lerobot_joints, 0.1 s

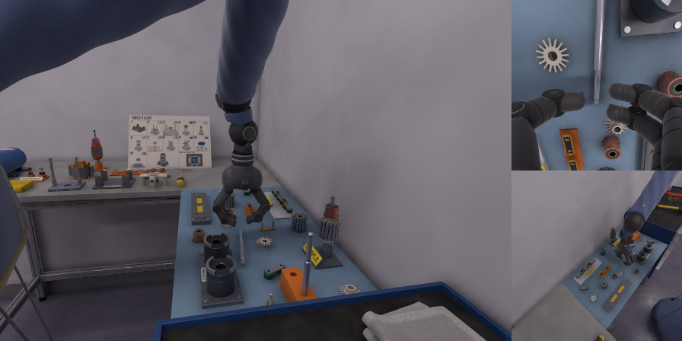R joints 121 20 -125 113 -57 18 22, 687 -43 49, 0 0 -100, -92 39 0, 26, tips 0 -25 159, 15 24 160, -15 24 160. Torso joints 596. Base. Camera 373 -699 417, 46 84 -28, 88 -47 4
{"j1.pos": 121.2, "j2.pos": 19.9, "j3.pos": -125.2, "j4.pos": 113.3, "j5.pos": -57.4, "j6.pos": 17.6, "j7.pos": 22.5, "grip.pos": 17, "thumb_x.pos": 0.0, "thumb_y.pos": -25.1, "thumb_z.pos": 158.6, "index_x.pos": 15.2, "index_y.pos": 23.6, "index_z.pos": 160.3, "middle_x.pos": -15.2, "middle_y.pos": 23.7, "middle_z.pos": 160.2, "t1.pos": 596.0, "forward.pos": 0.0, "left.pos": 0.0, "turn_left.pos": 0.0}

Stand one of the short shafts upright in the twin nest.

{"j1.pos": 120.5, "j2.pos": 19.9, "j3.pos": -125.5, "j4.pos": 113.4, "j5.pos": -57.1, "j6.pos": 16.7, "j7.pos": 22.5, "grip.pos": 17, "thumb_x.pos": 0.0, "thumb_y.pos": -24.6, "thumb_z.pos": 158.7, "index_x.pos": 15.2, "index_y.pos": 23.8, "index_z.pos": 160.2, "middle_x.pos": -15.2, "middle_y.pos": 23.8, "middle_z.pos": 160.1, "t1.pos": 595.9, "forward.pos": 0.0, "left.pos": 0.1, "turn_left.pos": 0.0}
